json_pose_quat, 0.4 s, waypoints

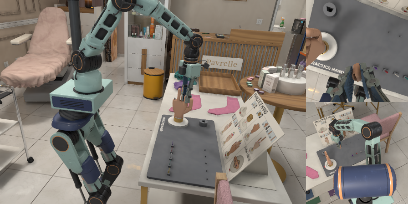R 513 56 236, 0 0 -100, 57 -82 0, 16. Base. Camera 497 -1003 693, -13 90 -42, 99 16 5
{"arm": {"position": [0.513, 0.056, 0.236], "rotation": [0.003, 0.954, 0.299, 0.000], "gripper": 0.016}, "base": [0.000, 0.000, 0.000]}

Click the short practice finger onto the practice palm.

{"arm": {"position": [0.461, 0.167, 0.288], "rotation": [-0.003, 0.996, 0.089, -0.002], "gripper": 0.000}}
